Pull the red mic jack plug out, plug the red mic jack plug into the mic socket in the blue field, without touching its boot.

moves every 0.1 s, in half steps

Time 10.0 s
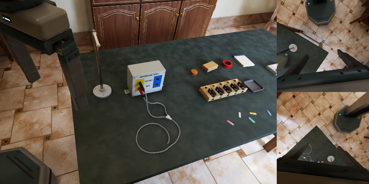C546 R465568310500600500414500550128e445467234 L404580426500600500414500550128e321521445

R496498498 L496498498
R496502498 L498502499
R496512498e504516505 L498514499e503516499
R498530499e504534505 L498530499e503534499
R497548501e504552505 L496548500e503552499
R497562501e507562504 L496562500e503564499
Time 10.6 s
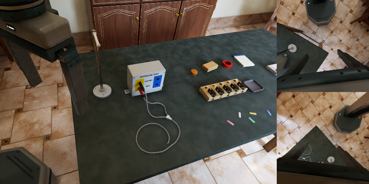C546 R465572310500600500414500550128e446471234 L404584426500600500414500550128e322525444

R497568501e509566505 L497568501e502568501
R496568498e509566505 L498568499e503568499
R496562498e505562503 L496562498e503564499
R496556498e504560502 L496558498e503560499
R496554498e503558504 L496556498e503558499
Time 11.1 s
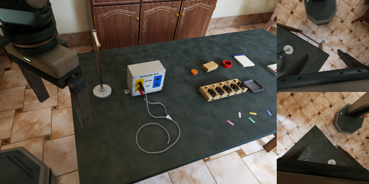C546 R464585310500600500414500550128e446483234 L404597426500600500414500550128e321538445

R498552499e503558504 L496554498e503558499
R498554499e503560504 L498554499e503560499
R498552499e503560504 L498552499e503560499
R498546499e499558502 L498544499e504554497
R496530500e499542502 L498530499
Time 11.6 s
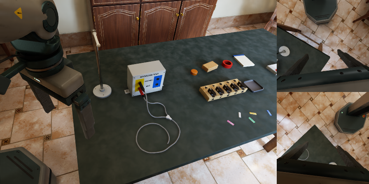C546 R465596310500600500414500550128e446494234 L404608426500600500414500550128e322549445

hold
hold
R498500499
hold
hold
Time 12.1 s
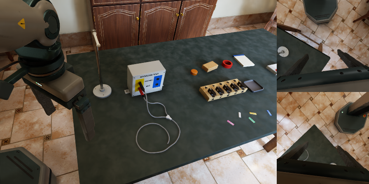C546 R464598310500600500414500550128e445497234 L404609426500600500414500550128e322551444

hold
R500498500500502500491
R513504500502516505500
R534512504505534512483
R562526508509558521500
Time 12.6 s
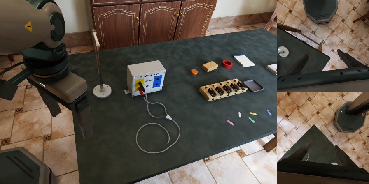C546 R466599310498600501417498556102e447498234 L404610426500600500414500550128e322551444

R581534514512574529482
R597542522513586534500
R604546530515592540481
R605550540516594542500e571588520 L496498500
R608550548517592545481e573602521
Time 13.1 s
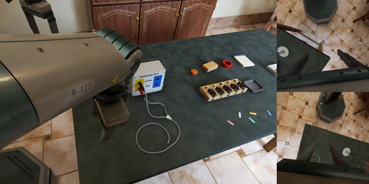C546 R485607315478596517462476589065e458511236 L404610426500600500414500550128e322551444

R606552556519590549500e574616523
R606552565521588554476e572634522
R603554575524584558500
R596552578524580558500
R579544569521564550500
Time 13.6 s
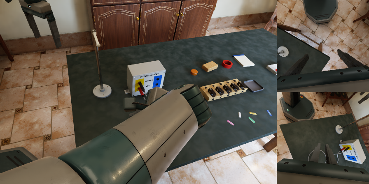C546 R506617328463581546528462588022e471537240 L404610426500600500414500550128e321551445

R558532553517550541500e527678505
R542520540515538531500e511696501 Le506504497
R536516535515532528500e503698511
R534518534513530527500e497680523
R542524545515534535500e499670554
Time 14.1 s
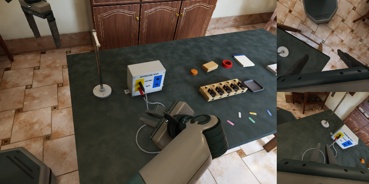C546 R516623337461565565560465572022e474572241 L404610426500600500414500550128e321551445

R553530567520542547500e501664584
R561536582526546557500
R562538587528548562500
R556534582526542557500 L498498499
R548526568521536550500
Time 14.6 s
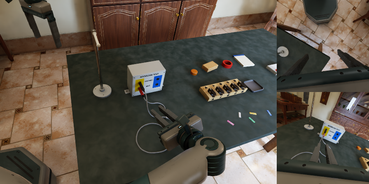C546 R528630351463539584587483546022e474599259 L404610426500600500414500550128e321552445

R535518550515526535500
R518508530509516521500
R509502514
hold
hold
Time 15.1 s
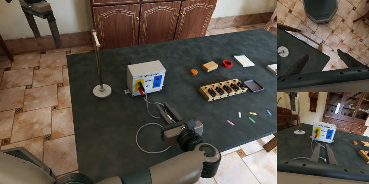C546 R533632357468528591594495535022e474604267 L404610426500600500414500550128e321551445

hold
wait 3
R493492496
hold
hold
hold
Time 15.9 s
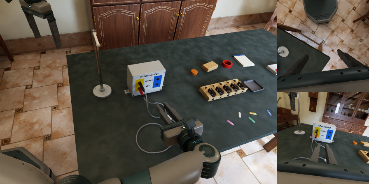C546 R532632357468528591594495535022e474604266 L404610426500600500414500550128e321551445

hold
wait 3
R478502511500502500500
R458508523
R439510533
R431504536
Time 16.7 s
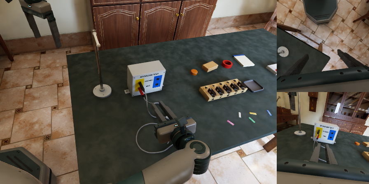C546 R527633361469528591594495534022e472606262 L404610426500600500414500550128e321552445

R434500535
R440498532
R452498531e490510485
R460500533e494508494
R466502543496500498500
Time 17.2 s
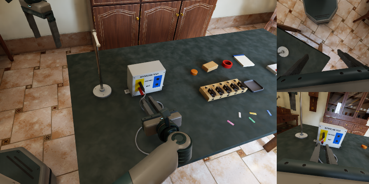C546 R517634367469528591594495534022e469609256 L404610426500600500414500550128e322552445

R469504554491500495500
R473504560487502495500
R476506558485502494500
R479504543485502494500
R484502530485500494500
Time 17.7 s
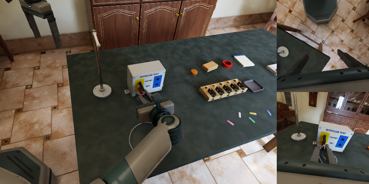C546 R513636378471537588594495534021e470608259 L404610426500600500414500550128e322552445

hold
hold
hold
R496498503498502499479
hold
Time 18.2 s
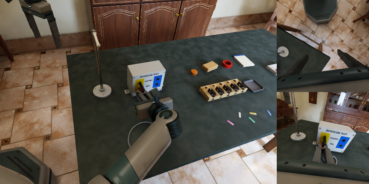C546 R512636379471540587594495534012e472606260 L404610426500600500414500550128e322552445

hold
hold
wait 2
R498498495
R502498488
R506498476
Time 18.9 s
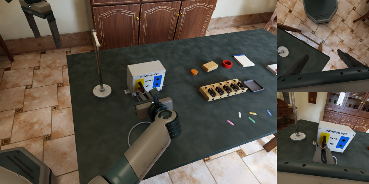C546 R512636379472540587594495533011e471606259 L404610426500600500414500550128e321552445

R510498464
R513498455 L497498496
R516498449
R516498452499498497500
R517498464
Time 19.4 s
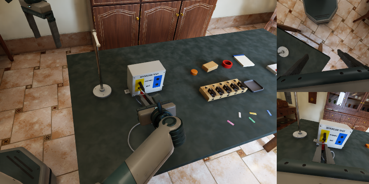C546 R515636371472541587594495533011e471604255 L404610426500600500414500551128e322552444

R524498485503498495500
R536496501504500488500 L496500503
R552496512507500483500
R566496521508500477500 L498498499
R572498527509500475500
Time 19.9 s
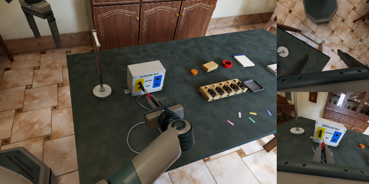C546 R523636371474540588593487534011e472605260 L404610426500600500414500550128e321552445

R571496533509502475500
R558496531507502479500
R544496528505502482500
R527496521505502487500
R515496515
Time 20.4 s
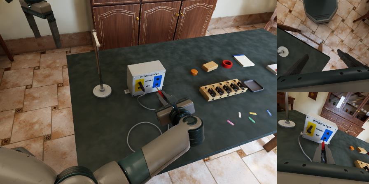C546 R534636377479539590590473533011e474606273 L404610426500600500414500550128e322552445

hold
R501496503
hold
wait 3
R495496504
R494496508
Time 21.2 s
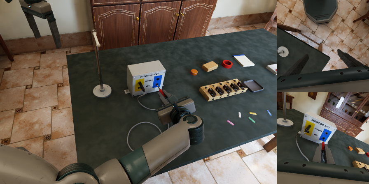C546 R535636378481539590590471532011e474607274 L404610426500600500414500550128e321552445

R492496511
R491496513
R491496513
R492496514
R492496514
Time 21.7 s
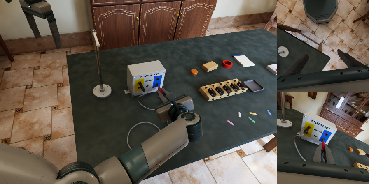C546 R534636380481539590590471532011e474607275 L404610426500600500414500550128e322552445

R492496514
R492496514
R492496516
R491496518
R490496519
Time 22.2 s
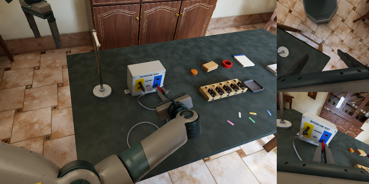C546 R533636383481539590590471532011e474608276 L404610426500600500414500550128e322552444

R491496518
R490496519
R488496523
R487498525
R486498531
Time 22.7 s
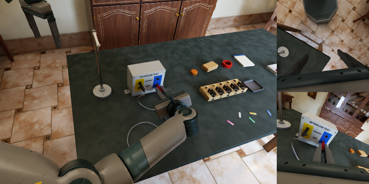C546 R533636385481539590590471532011e474608277 L404610426500600500414500550128e322552445

R487498525
R492496514
R494496506500500500500
R496496503
R497496496
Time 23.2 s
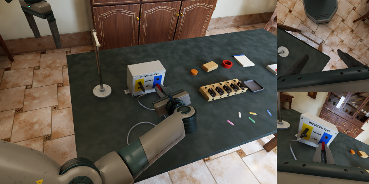C546 R532636386481539590590471532011e474608278 L404610426500600500414500550128e321552445

R497496496
hold
hold
R496496498500500500519 L496498498
R497496496 L498498499
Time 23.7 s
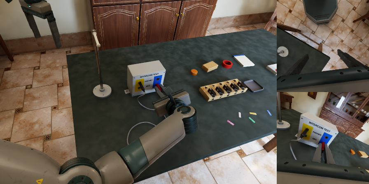C546 R532636386480539590590471532025e474608278 L404610426500600500414500550128e321552445

hold
hold
R498498499501500498504
R498492492
R501482478501500498513 L496498500
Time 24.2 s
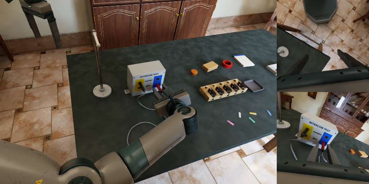C546 R532636385481539590590471532034e474608277 L404610426500600500414500550128e322552445

R506466458500500500500
R514450440500500500514
R520442433
R522438433500500500509e512458468
R523442440e512460477
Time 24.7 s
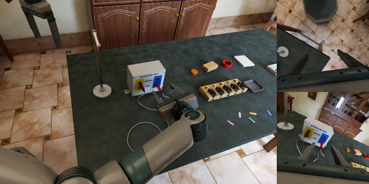C546 R536628375481539590590471532070e475603270 L404610426500600500414500550128e321552445

R519448447 L498498499
R513462462
R506476476
hold
hold
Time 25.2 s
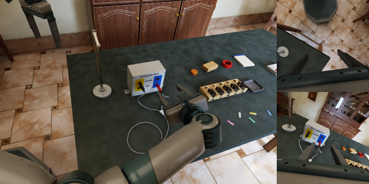C546 R539621368481539590590471532070e477598266 L404610426500600500414500550128e321552445

hold
hold
hold
hold
hold
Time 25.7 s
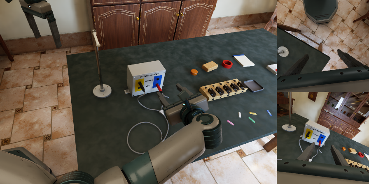C546 R539621368481539590590471532070e477598266 L404610426500600500414500550128e321552445

hold
hold
hold
hold
hold
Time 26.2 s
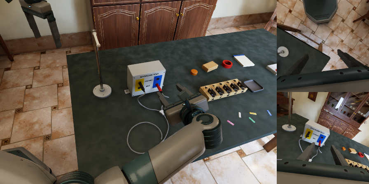C546 R539621368481539590590471532070e477598266 L404610426500600500414500550128e321552445

done
